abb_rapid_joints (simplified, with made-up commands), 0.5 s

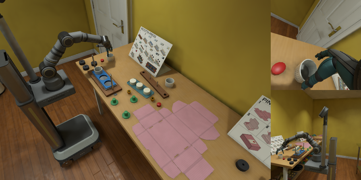R joints 4 38 7 78 33 41 -65, 608 91 951, 0 0 -100, 71 71 0, 81, tips 13 -8 104, 20 86 105, 5 87 105. Torso joints 539. Base. Camera 45 -1138 1780, 41 58 -71, 82 -58 0
MoveAbsJ [3.9,38.3,6.7,77.7,32.7,41.3,-65.0], v10, fine, tool0;
g_MoveTo 80.6;
Set_thumb [13.0,-8.0,104.0];
Set_index [20.1,86.2,105.2];
Set_middle [5.2,87.0,105.2];
Set_torso [538.6];
Set_base [0.0,0.0,0.0];

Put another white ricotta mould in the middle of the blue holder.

MoveAbsJ [4.6,39.4,7.6,79.3,33.6,38.9,-67.0], v20, fine, tool0;
g_MoveTo 80.1;
Set_thumb [13.1,-8.2,104.4];
Set_index [20.1,86.1,105.3];
Set_middle [5.1,87.2,105.2];
